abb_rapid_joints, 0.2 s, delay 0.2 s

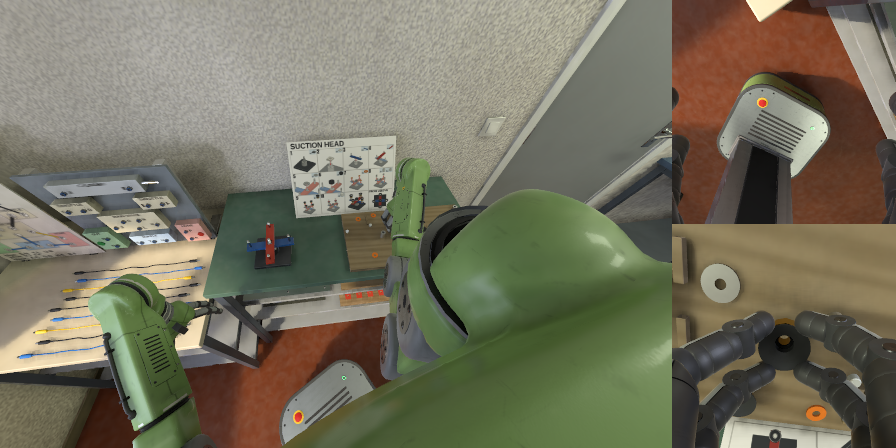R joints 46 -4 59 55 123 144 4, 391 -521 68, 0 0 -100, 29 96 0, 12, tips 19 -13 147, 18 15 147, -18 14 146, -18 -14 146. L joints -1 -34 81 62 125 142 -116, 435 189 70, 0 0 -100, 48 -88 0, 126, tips 18 74 147, 18 -74 147, -18 -74 147, -18 74 147. Torso joints 742. Base. Head -35 52. Camera 95 -45 733, 51 -35 -79, -57 -82 0
T_ROB_R: MoveAbsJ [46.1,-3.8,59.3,55.4,123.3,143.5,4.1], vmax, fine, tool0;
T_ROB_R: g_MoveTo 11.9;
T_ROB_R: Set_thumb [18.9,-13.0,146.8];
T_ROB_R: Set_index [18.4,14.9,146.9];
T_ROB_R: Set_middle [-18.4,13.9,146.5];
T_ROB_R: Set_ring [-18.4,-14.1,146.4];
T_ROB_L: MoveAbsJ [-1.2,-33.9,81.4,62.3,124.6,141.9,-115.6], vmax, fine, tool0;
T_ROB_L: g_MoveTo 126.1;
T_ROB_L: Set_thumb [18.4,74.0,146.6];
T_ROB_L: Set_index [18.4,-74.1,146.5];
T_ROB_L: Set_middle [-18.4,-74.1,146.5];
T_ROB_L: Set_ring [-18.4,74.1,146.5];
Set_torso [742.5];
Set_base [0.0,0.0,0.0];
Set_head [-34.9,51.6];

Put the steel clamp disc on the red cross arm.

T_ROB_R: MoveAbsJ [39.7,-9.0,66.8,56.3,117.0,151.2,4.3], vmax, fine, tool0;
T_ROB_R: g_MoveTo 0.2;
T_ROB_R: Set_thumb [17.9,-6.5,143.8];
T_ROB_R: Set_index [18.4,5.4,142.4];
T_ROB_R: Set_middle [-18.4,5.4,143.0];
T_ROB_R: Set_ring [-18.4,-5.6,142.8];
